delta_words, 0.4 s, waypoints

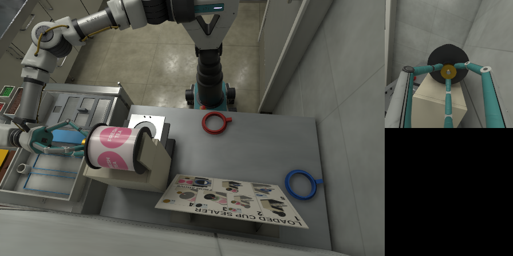R -361 541 206, 99 0 -13, -13 19 -97, 34, tips 0 -23 198, 20 11 198, -21 10 198. Base. Camera 887, -8 91 41, 100 9 0

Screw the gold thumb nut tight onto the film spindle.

R right 1 down 2 away 1 tipnear 19 tipleft 2 open 3t500498500i501500500m498501501 B500500500
